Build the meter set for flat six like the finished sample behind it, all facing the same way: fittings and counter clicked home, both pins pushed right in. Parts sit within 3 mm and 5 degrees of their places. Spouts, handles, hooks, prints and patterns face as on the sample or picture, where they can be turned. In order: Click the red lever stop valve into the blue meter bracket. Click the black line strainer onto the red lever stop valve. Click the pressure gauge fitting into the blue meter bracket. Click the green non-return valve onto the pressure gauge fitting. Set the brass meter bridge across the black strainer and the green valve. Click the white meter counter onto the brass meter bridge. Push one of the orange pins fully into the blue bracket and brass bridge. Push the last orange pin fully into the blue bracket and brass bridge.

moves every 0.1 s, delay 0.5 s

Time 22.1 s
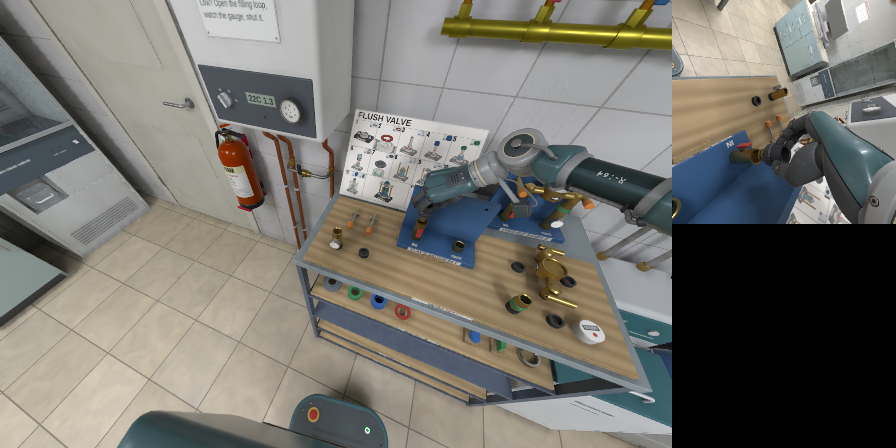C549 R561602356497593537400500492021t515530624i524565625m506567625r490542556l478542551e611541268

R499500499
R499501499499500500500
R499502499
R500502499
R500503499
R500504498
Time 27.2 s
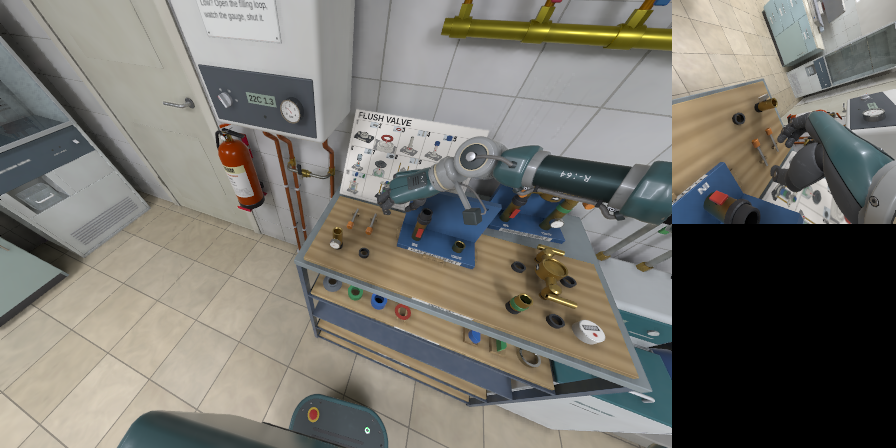C549 R537602353502593537400501505036t514521624i524572625m506573625r490540561l478540556e607534272

R460514495t500499500i500501500m500501500
R474512497501502500500
R489508499
hold
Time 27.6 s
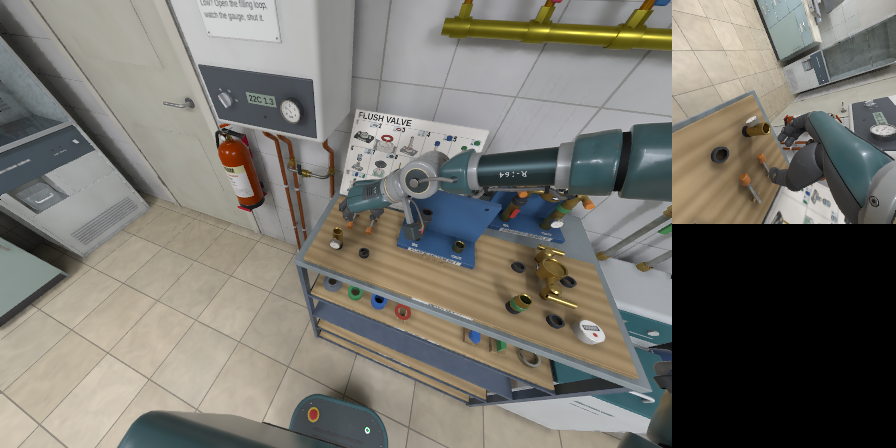C549 R514606351506592539401501512042t515518625i524575625m507575626r490540565l478539559e591522283

hold
hold
R500510499500501500500e495505505
R502520500500503500500t500501500m500499500e492510509
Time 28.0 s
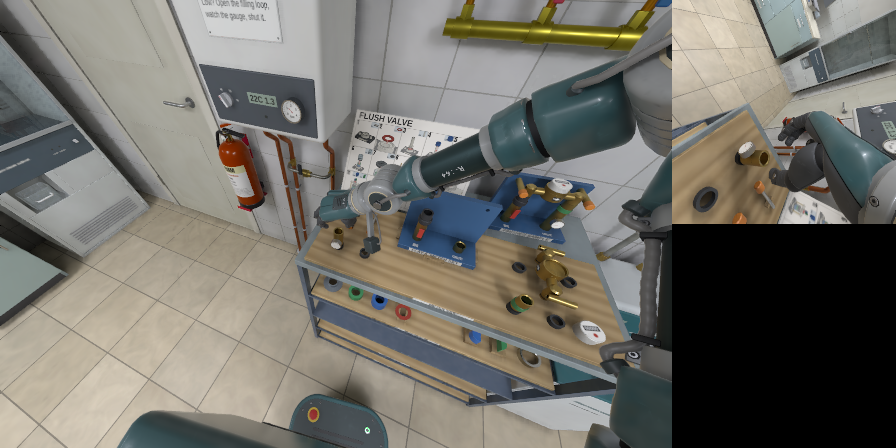C549 R500612349507592539401501516044t515517625i524576625m506576626r490540566l478539559e566509291

R503526502500503500500t501506499i500497500m500497499r500500499e495516511
R502524504500502500500t500503500i500498500m500497500r500501500e501520511
R501520503t500507500i500492500m500493500r500501500e503519510
R500514502t500510500i500488500m500488500r500500501e503515507
